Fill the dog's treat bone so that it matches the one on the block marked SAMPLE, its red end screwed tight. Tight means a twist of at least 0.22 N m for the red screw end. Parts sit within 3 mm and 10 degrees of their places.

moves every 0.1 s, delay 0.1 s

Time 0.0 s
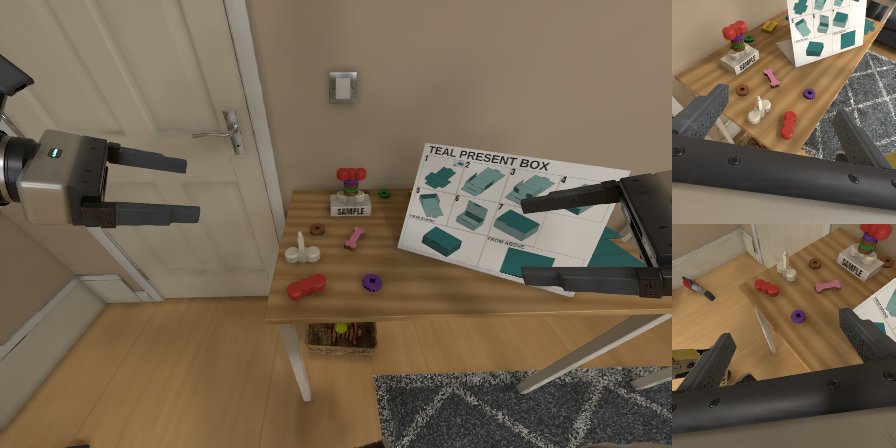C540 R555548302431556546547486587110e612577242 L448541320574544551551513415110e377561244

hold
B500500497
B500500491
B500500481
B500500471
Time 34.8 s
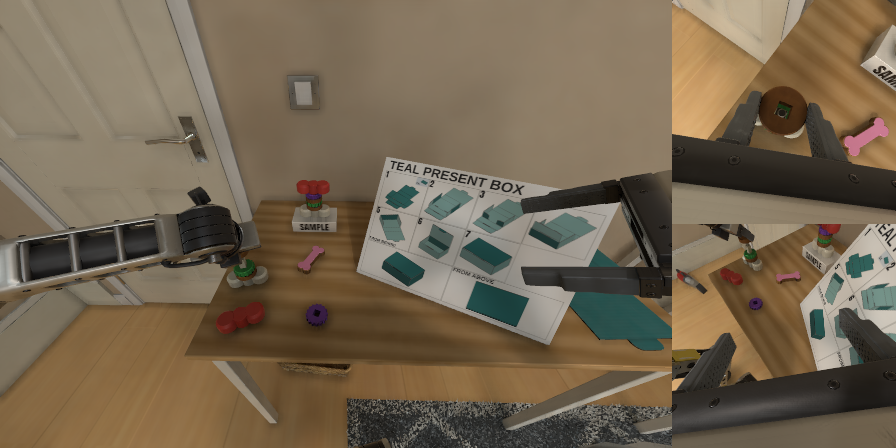C540 R555548302431556546547486587110e612577242 L441593341475576560592500538047e392545275

L501507500
L501511500
L500513500501500500500
L500516500
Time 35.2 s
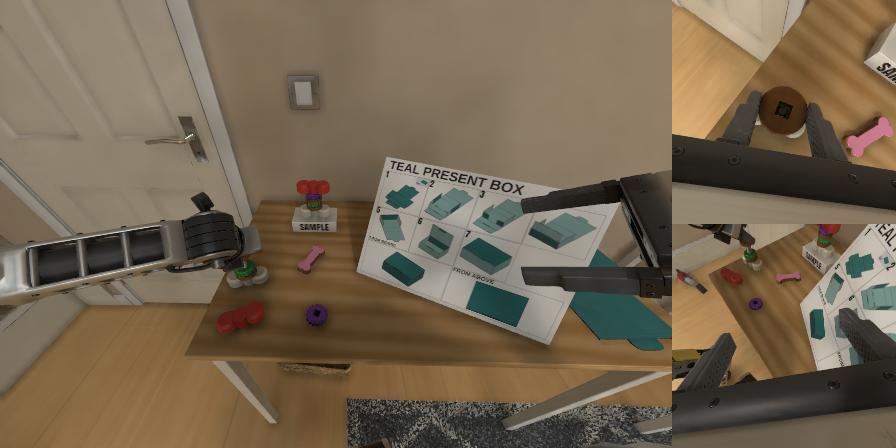C540 R555548302431556546547486587110e612577242 L442596341475576560592500538047e392546275

L500519500e502506500
L500518500
L500514500
hold
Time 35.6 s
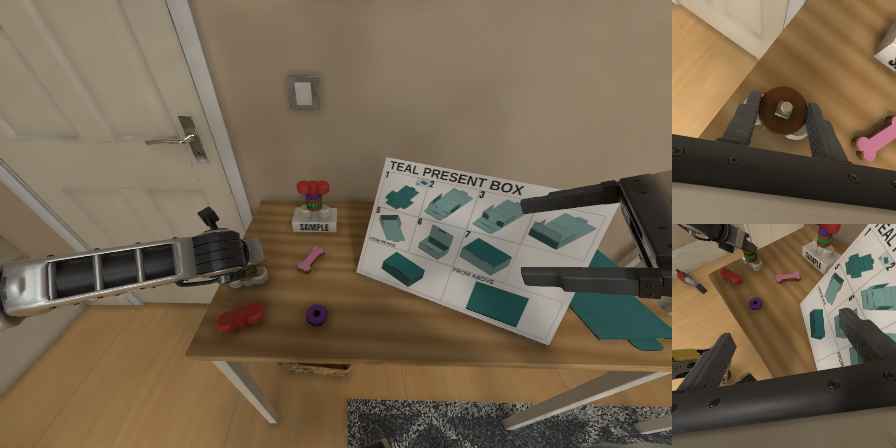C540 R555548302431556546547486587110e612577242 L442603341475576560592500538047e393549274

L500502500
hold
hold
L500500500500500500528
hold
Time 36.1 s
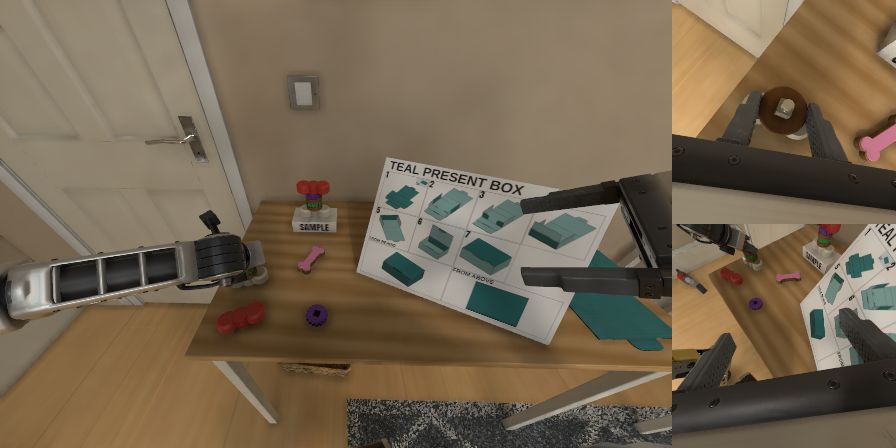C540 R555548302431556546547486587110e612577242 L442605341475576560592500538049e393550274

hold
hold
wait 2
L502494495
L506483487
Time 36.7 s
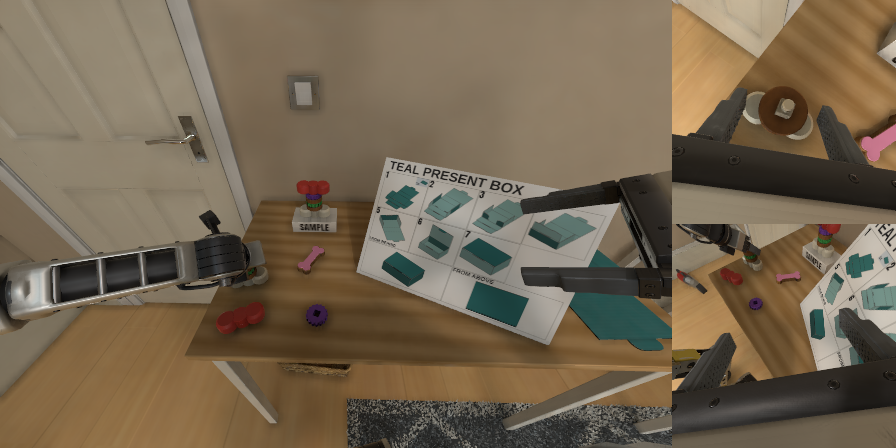C540 R555548302431556546547486587110e612577242 L442604341475576560592500538075e393550274

L513477480499503500500
L523479476499509500500
L529488478499515500500
L531499484499519500500
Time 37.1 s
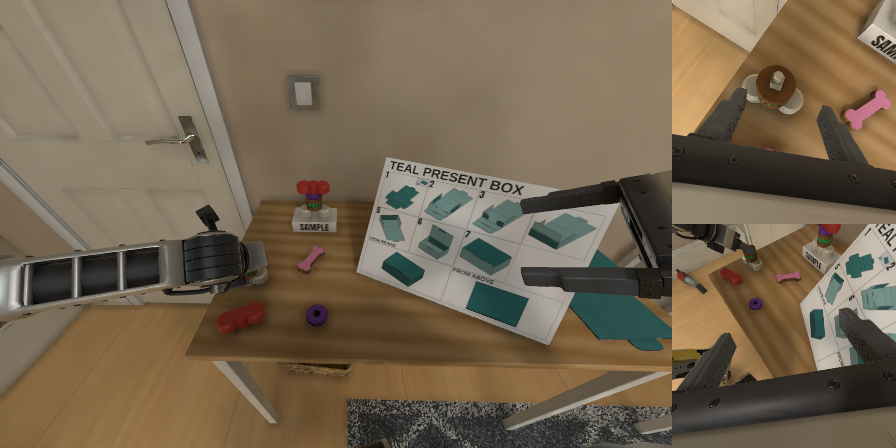C540 R555548302431556546547486587110e612577242 L449596333481576562595500530075e392547274

L531506488499520500500e503499503
L532508488499520500500e504499504
L532508488499520500500
L532508488499520500500
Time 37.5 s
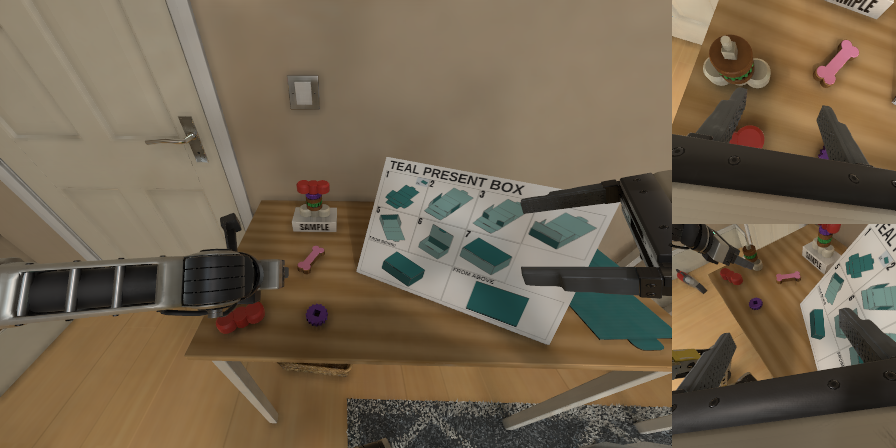C540 R555548302431556546547486587110e612577242 L462598327499577564600501501075e393547275

L531508488499520500500
L531507487499520500500
L531508487498520500500
L531508487498520500500e507499507
